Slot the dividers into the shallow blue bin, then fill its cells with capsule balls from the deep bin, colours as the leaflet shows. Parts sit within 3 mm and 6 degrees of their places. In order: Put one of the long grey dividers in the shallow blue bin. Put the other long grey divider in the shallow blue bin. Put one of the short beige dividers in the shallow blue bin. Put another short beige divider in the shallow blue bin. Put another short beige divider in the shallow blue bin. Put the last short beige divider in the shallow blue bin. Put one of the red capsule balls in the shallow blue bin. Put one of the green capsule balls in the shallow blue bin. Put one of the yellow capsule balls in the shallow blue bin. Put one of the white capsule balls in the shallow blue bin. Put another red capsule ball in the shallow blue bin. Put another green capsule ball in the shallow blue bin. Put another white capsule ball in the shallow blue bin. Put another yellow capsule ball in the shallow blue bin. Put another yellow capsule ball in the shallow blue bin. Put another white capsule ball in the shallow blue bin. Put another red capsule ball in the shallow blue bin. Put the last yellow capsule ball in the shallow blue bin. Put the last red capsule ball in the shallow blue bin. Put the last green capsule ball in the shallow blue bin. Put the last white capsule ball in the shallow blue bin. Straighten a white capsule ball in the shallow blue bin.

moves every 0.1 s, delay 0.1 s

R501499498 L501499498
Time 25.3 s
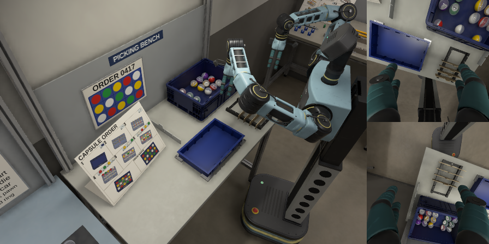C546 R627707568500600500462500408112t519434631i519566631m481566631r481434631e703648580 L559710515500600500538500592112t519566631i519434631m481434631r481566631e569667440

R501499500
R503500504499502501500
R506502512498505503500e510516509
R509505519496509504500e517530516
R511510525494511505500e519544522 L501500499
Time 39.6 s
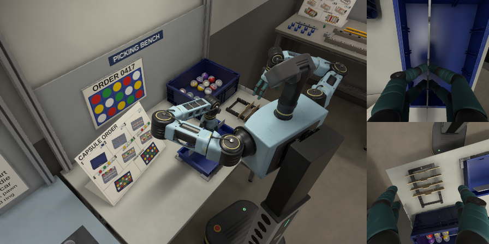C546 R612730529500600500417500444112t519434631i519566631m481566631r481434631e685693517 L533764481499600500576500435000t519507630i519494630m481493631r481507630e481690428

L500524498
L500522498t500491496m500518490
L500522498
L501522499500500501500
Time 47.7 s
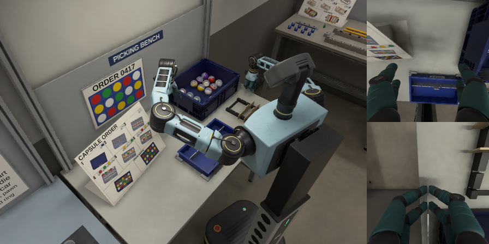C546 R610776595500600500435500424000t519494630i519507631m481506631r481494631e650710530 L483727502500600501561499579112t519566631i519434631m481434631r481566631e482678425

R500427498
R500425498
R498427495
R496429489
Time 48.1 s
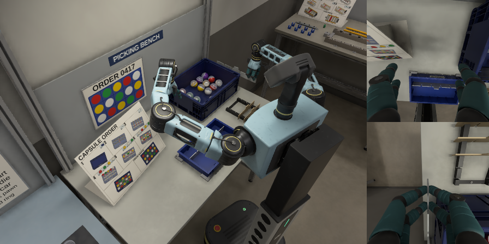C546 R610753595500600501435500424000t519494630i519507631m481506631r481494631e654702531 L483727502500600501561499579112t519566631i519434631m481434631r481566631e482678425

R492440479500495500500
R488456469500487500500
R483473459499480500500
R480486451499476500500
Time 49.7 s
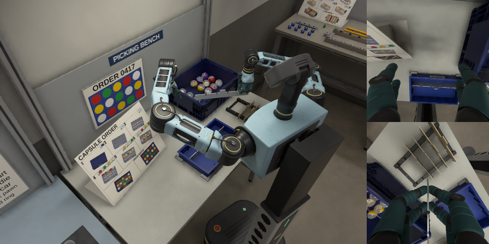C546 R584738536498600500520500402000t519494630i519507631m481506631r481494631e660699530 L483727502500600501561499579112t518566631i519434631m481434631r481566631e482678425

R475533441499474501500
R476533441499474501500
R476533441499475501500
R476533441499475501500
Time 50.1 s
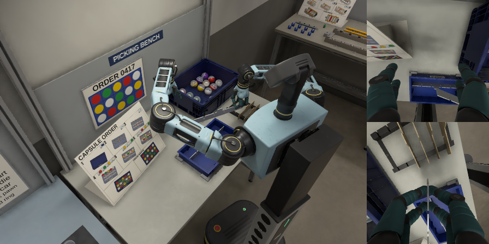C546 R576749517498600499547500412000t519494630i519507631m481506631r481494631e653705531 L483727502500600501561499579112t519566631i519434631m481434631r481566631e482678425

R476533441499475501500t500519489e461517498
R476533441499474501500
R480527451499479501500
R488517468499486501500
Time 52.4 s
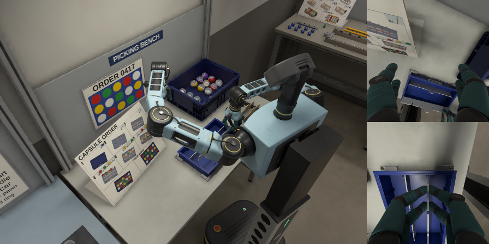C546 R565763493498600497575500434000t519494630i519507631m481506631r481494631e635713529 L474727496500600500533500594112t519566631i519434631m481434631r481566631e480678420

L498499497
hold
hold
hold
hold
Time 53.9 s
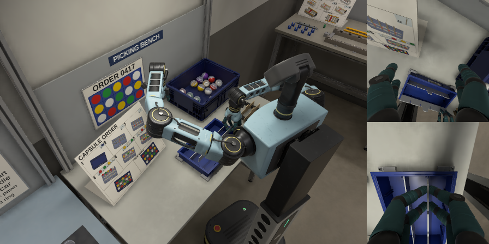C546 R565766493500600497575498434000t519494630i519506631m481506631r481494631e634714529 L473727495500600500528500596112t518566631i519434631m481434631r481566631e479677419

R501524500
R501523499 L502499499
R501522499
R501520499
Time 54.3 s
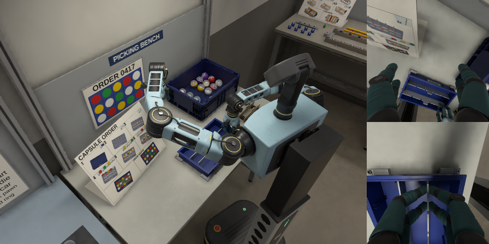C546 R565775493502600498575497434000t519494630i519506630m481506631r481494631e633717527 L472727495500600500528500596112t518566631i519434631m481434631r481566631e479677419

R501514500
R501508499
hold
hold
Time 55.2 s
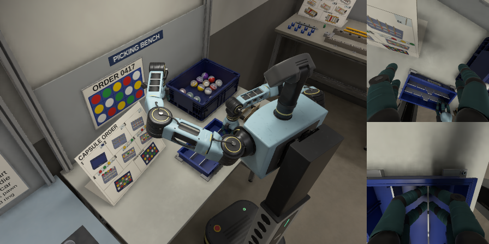C546 R565780493501600498575498434000t519493631i519508631m481508631r481493631e634720526 L473727495500600500528500596112t518566631i519434631m481434631r481566631e479677419

Rt500493500i500505500m500505500r500493500
Rt500493500i500506500m500506500r500493500
Rt500496500i500504500m500504500r500496500
hold
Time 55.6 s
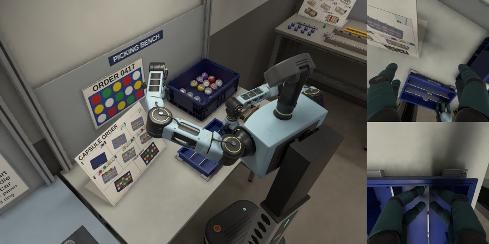C546 R565780493501600498575498434011t519486631i519513631m481513631r481486631e634720527 L473727495500600500528500596112t518566631i519434631m481434631r481566631e479677419

R502488499
R502467500t500500501
R510457506
R526463516
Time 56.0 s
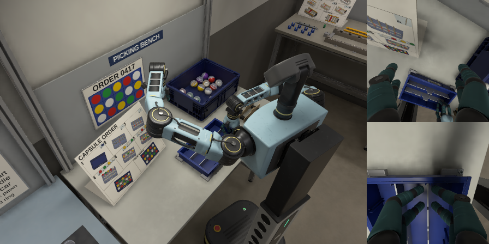C546 R565775493501600498575498434013t519485631i519514631m481514631r481486631e634718527 L472727495500600500528500596112t518566631i519434631m481434631r481566631e479677419

R543477526
R554489532
R559495535
R560498536501500500500
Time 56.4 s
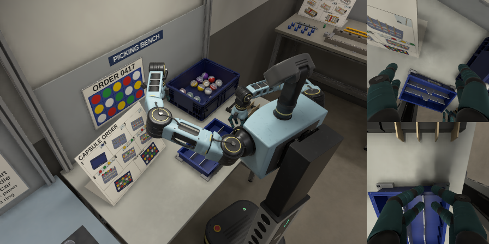C546 R578767501500600498575499434013t519485631i519514631m481514631r481486631e646713529 L472727495500600500528500596112t519566631i519434631m481434631r481566631e479677419

R560499537
R560500537
R560500536
R559499536501501499500
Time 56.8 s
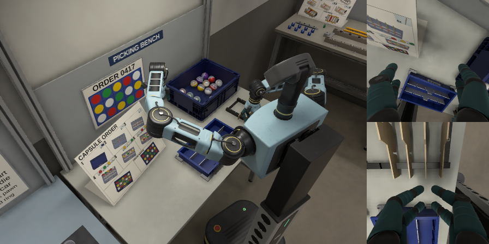C546 R597767514500600499575499434013t519485631i519514631m481514631r481486631e670707525 L473727495500600500528500596112t518566631i519434631m481434631r481566631e479677419

R559499536
R559499536501501500500
R549499530501500500500
R532499519
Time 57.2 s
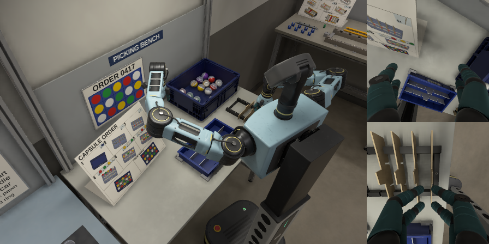C546 R615767525500600499575500434013t519485631i519514631m481514631r481486631e688698514 L473727495500600500528500596112t518566631i519434631m481434631r481566631e479677419

hold
hold
hold
hold
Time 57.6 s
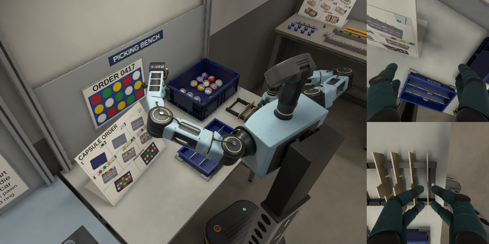C546 R621767529500600500575500434013t519485631i519514631m481514631r481486631e693695509 L473727495500600500528500596112t518566631i519434631m481434631r481566631e479677419

R500505498
R499510497
R499517497
R499521498
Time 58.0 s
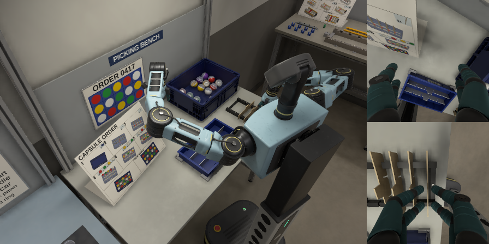C546 R621769529500600500575500434013t519485631i519514631m481514631r481486631e693695509 L473727495500600500528500596112t518566631i519434631m481434631r481566631e479677419

R500524499
R500524499
R500517499501500500500
hold
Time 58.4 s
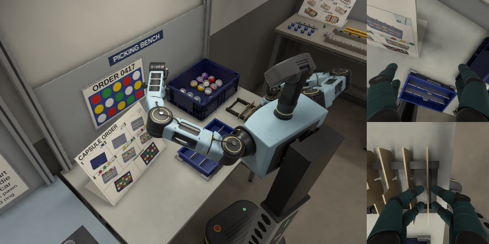C546 R621777529500600500575500434013t519485631i519514631m481514631r481486631e692698510 L473727495500600500528500596112t519566631i519434631m481434631r481566631e479677419

hold
hold
hold
Rt500506500i500495500m500495500r500505500
hold
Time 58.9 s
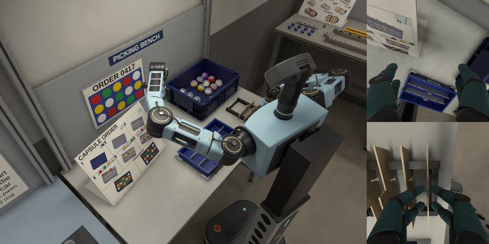C546 R621778529500600500575500434013t519485631i519514631m481514631r481486631e691698511 L473727495500600500528500596112t518566631i519434631m481434631r481566631e479677419

Rt500506499m500495500
Rt500506499i500495500m500495500r500505500
Rt500505500i500495500m500495500r500505500
Rt500499500i500495500m500497500
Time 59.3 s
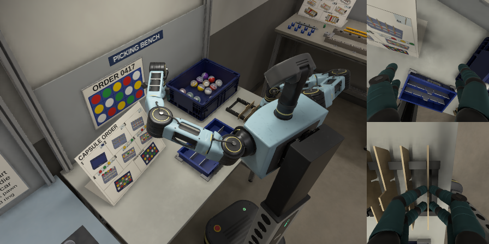C546 R621778529500600500575500434000t519492631i519509631m481509631r481491631e691698511 L473727495500600500528500596112t519566631i519434631m481434631r481566631e479677419

Rt500503498i500496498m500495498r500503498
Rt500508496i500489494m500488494r500510495
Rt500513493i500483490m500482490r500517490
Rt500513494i500482490m500481490r500518490
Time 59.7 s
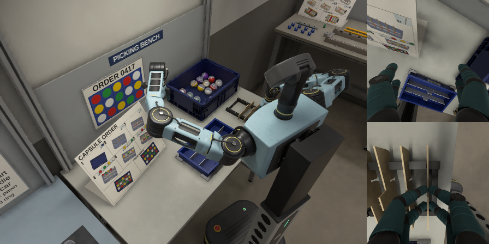C546 R621778529500600500575500434000t519493631i519507631m481507631r481493631e691698511 L473727495500600500528500596112t518566631i519434631m481434631r481566631e479677419

R500488498
R498466497
R489454490500495500500
R473455479500488500500m500482490
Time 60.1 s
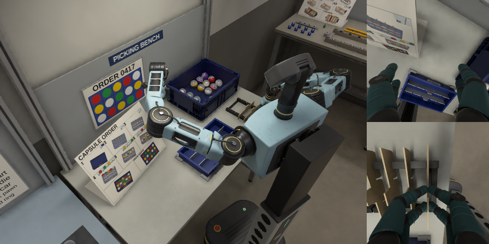C546 R620773529500600501575501434000t519494630i519507631m481507631r481493630e692697510 L473727496500600500528500596112t518566631i519434631m481434631r481566631e479677419

R459464469500481500500
R450471463500476500500e459512534
R447475461499475500500e450513537
R446476460500474499500
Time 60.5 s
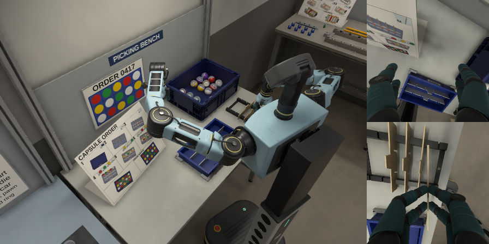C546 R608761519500600501587501450000t519494630i519507631m481507631r481493630e686699516 L473727495500600500528500596112t518566631i519434631m481434631r481566631e479678419

R446478459500474500500
R446480458500474500500
R446484458499475500500
R446488459499475500500
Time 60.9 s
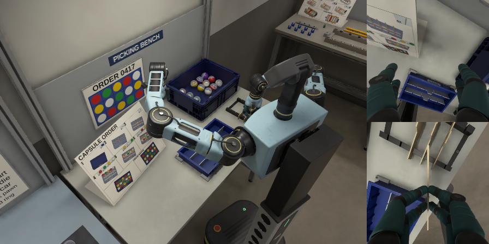C546 R590754507500600501597500477000t519494630i519507631m481507631r481493630e666703527 L473727495500600500528500596112t518566631i519434631m481434631r481566631e479678419

R446493460500475501500
R447496460500475501500
R447499459500474501500
R447501459500474501500
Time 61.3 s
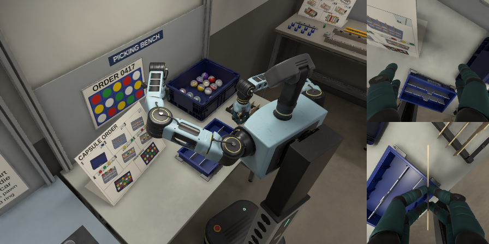C546 R573752494501600501600499505000t519494630i519507631m481507631r481493630e641705531 L473727495500600500528500596112t519566631i519434631m481434631r481566631e479678419

R447504459500474501500
R447507460499475501500
R447511460499475501500
R446514460499475501500
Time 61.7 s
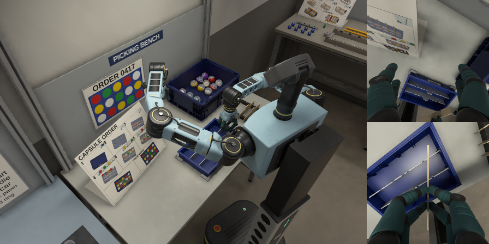C546 R555753481501600501594498533000t519494630i519507631m481507631r481493630e618706527 L472727495500600500528500596112t519566631i519434631m481434631r481566631e479678419

R446517460500475502500
R446518460500475502500
R447518460500475502500
R447518461499475502500
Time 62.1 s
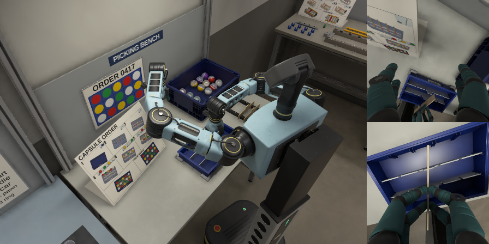C546 R537759468502600501581498558000t519494630i519507631m481507631r481493630e599707516 L472727495500600500528500596112t518566631i519434631m481434631r481566631e479678419

R457515468499479502500
R473509480499486502500
R488504491
R497501498500498502500
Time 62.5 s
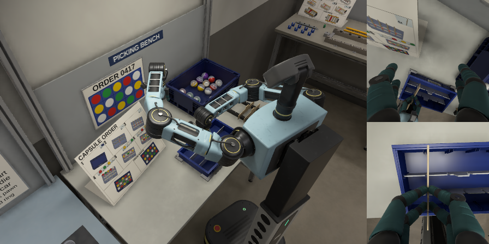C546 R524763458502600500567499574000t519494630i519507631m481507631r481493630e586707503 L472727495500600500528500596112t519566631i519434631m481434631r481566631e479678419

hold
hold
R502510500500499501500
R503520500
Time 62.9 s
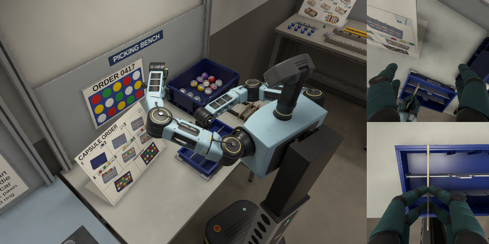C546 R524763458500600500566499575000t519494630i519507631m481507631r481493630e586707502 L473727495500600500528500596112t518566631i519434631m481434631r481566631e480678419

R503526500500499500500
R503525501
R502522500
R502521500
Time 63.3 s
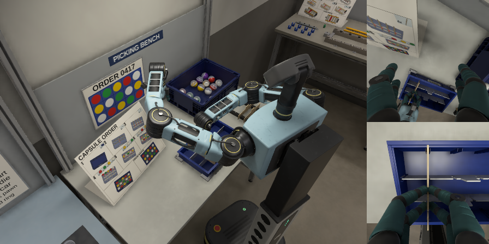C546 R524771458500600500565499576000t519494630i519507631m481507631r481493630e586710502 L472727495500600500528500596112t518566631i519434631m481434631r481566631e479678419

R501521499
R501520500
R501514500
hold
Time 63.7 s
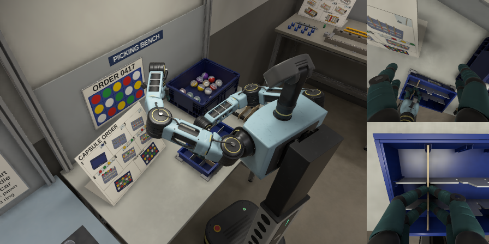C546 R524778458501600501565499576000t519494630i519507631m481507631r481493630e587713500 L472727495500600500528500596112t519566631i519434631m481434631r481566631e479678419

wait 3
Rt500506498i500491496m500491496r500509496
R502502500t500499500i500499500m500499500r500499500
Rt500498500i500502500m500502500r500498500
Rt500496500i500504500m500504500r500496500
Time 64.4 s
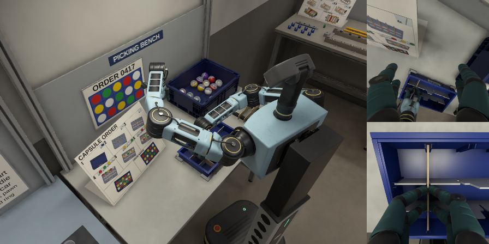C546 R524778458500600500565500576000t519493631i519508631m481507631r481493630e587713500 L472727495500600500528500596112t519566631i519434631m481434631r481566631e479678419

Rt500494500i500506500m500506500r500494500
Rt500494500i500506500m500506500r500494500
Rt500496500i500504500m500504500r500496500
hold
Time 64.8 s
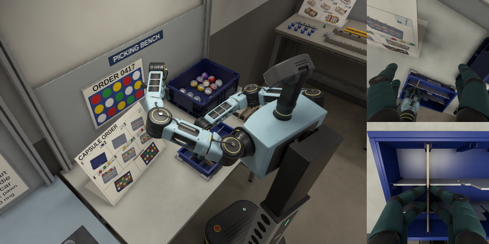C546 R524779458500600500565499576010t519487631i519513631m481513631r481487631e587714500 L472727495500600500528500596112t519566631i519434631m481434631r481566631e479678419

R502487500
R502465501
R511455508500504500500
R524463519500511500500
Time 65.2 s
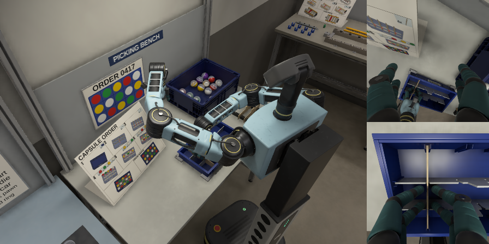C546 R524776458500600500566499576014t519485631i519515631m481515631r481485631e587712501 L472727495500600500528500596112t518566631i519434631m481434631r481566631e479678419

R538479530500518500500
R547492539500523500500
R551497542500525499500e548506540
R552500543500526499500
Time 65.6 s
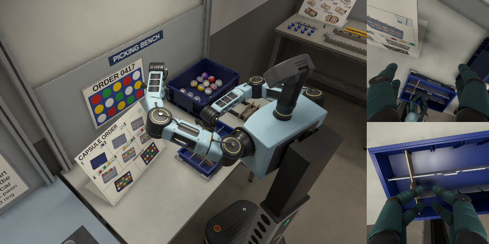C546 R533766466499600500577500564014t519485631i519515631m481515631r481485631e595709512 L472727495500600500528500596112t518566631i519434631m481434631r481566631e479678419

R552501543500526499500
R552501543500526499500
R552501543500526499500
R553501543500526499500
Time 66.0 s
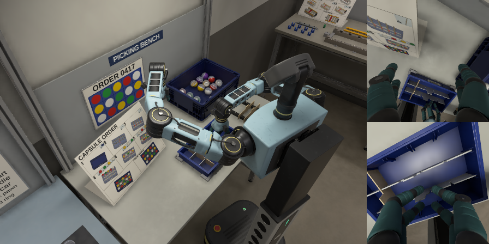C546 R549766480499600500592501540014t519485631i519515631m481515631r481485631e612710524 L472727495500600500528500596112t518566631i519434631m481434631r481566631e479677419

R553501543500527499500
R553501543500526499500
R553501543500526499500
R553501544500526499500
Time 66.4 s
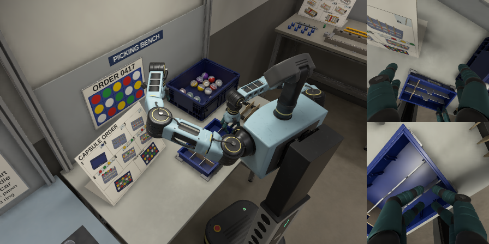C546 R565767494499600500599501512014t519485631i519515631m481515631r481485631e633710530 L472727495500600500528500596112t519566631i519434631m481434631r481566631e479677419

R552501544500526499500
R552501543500526499500
R552501543500526499500
R552501543500526499500
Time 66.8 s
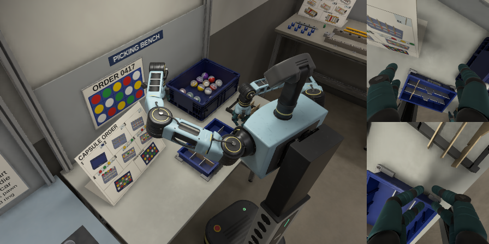C546 R582767508499600500599501483014t519485631i519515631m481515631r481485631e656707529 L473727495500600500528500596112t519566631i519434631m481434631r481566631e479677419

R552501543500526500500
R552501542500526500500
R551501542501526500500
R551500542501526499500
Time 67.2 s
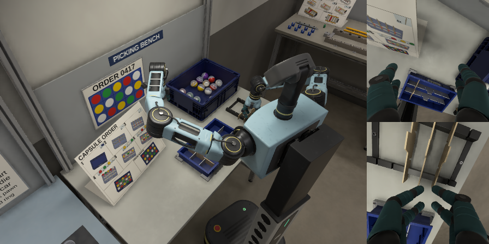C546 R598768523499600499590501456014t519485631i519515631m481515631r481485631e675703523 L473727495500600500528500596112t519566631i519434631m481434631r481566631e479677419

R543500536501522499500
R528500523
hold
hold
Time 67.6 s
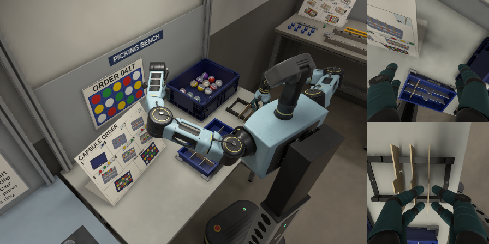C546 R613768535499600500576501435014t519485631i519515631m481515631r481485631e686699516 L473727495500600500528500596112t519566631i519434631m481434631r481566631e479677419

hold
hold
R499503498
R499508498
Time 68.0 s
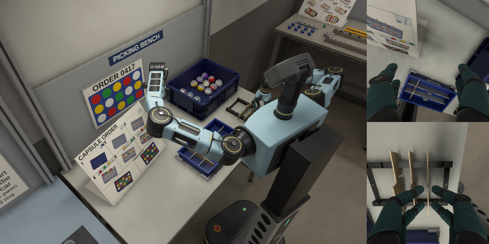C546 R613768535499600500575501434014t519485631i519515631m481515631r481485631e686698515 L473727495500600500528500596112t519566631i519434631m481434631r481566631e479677419

R499515498
R500520499500501500500
R500524499
R500523499
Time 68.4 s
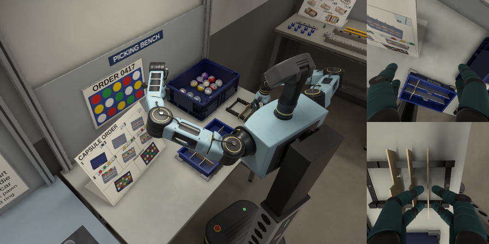C546 R613772535500600500575500434014t519485631i519515631m481515631r481485631e686700516 L473727495500600500528500596112t519566631i519434631m481434631r481566631e479677419

R501517498500500500500
hold
hold
hold
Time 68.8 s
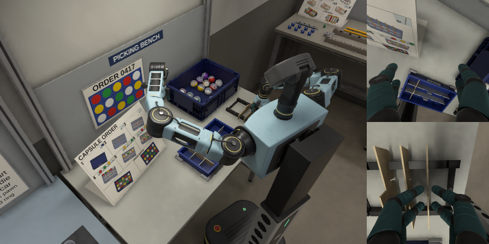C546 R613778535500600500574500433014t519485631i519515631m481515631r481485631e685701517 L473727495500600500528500596112t519566631i519434631m481434631r481566631e479677419

R500500499
hold
Rt500504500i500496500m500495500r500504500
hold
Rt500504500i500496500m500495500
Rt500504500i500495500m500495500r500504500
